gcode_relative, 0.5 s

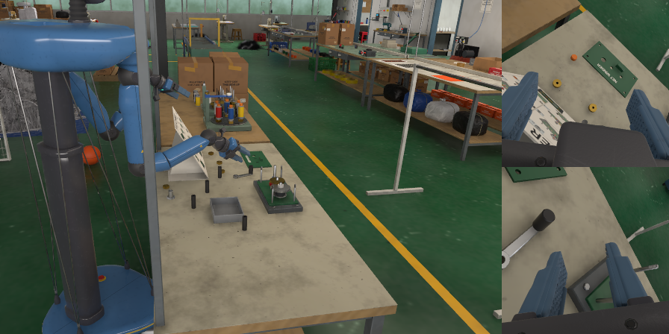R 541 -411 932, 77 -32 -54, 21 -67 71, 42. L 581 5 1158, 77 -33 -54, -22 -94 25, 94. Base. Camera -1004 -1442 1621, 78 50 -37, 55 -84 3

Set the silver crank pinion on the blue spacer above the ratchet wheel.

T2 G91 G1 X0.4 Y0.0 Z-0.2
M100 (base) -36.0 -15.6 1.8
